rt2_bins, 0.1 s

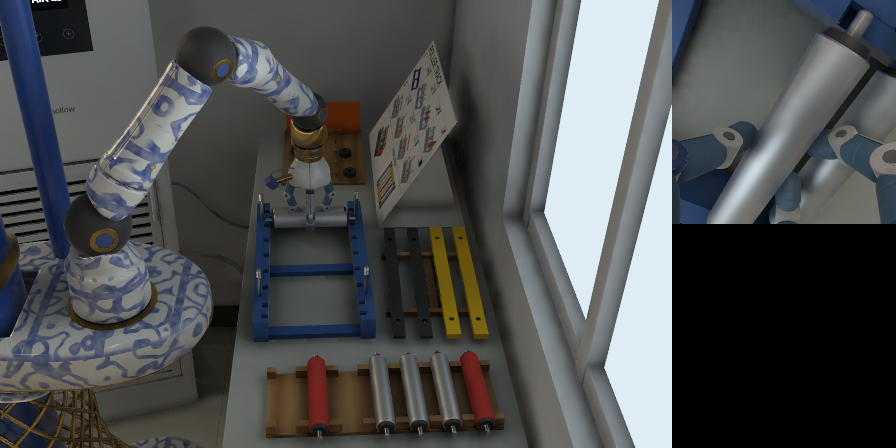R 412 298 63, 0 0 -100, -4 100 0, 33, tips 0 -29 147, 18 14 145, -18 14 145. Base. Camera 442 -1184 1071, 1 82 -57, 100 -1 0

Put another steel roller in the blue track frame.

0 128 128 124 128 128 128 222 128 128 128 128 128 128 128 128 128 128 128 128
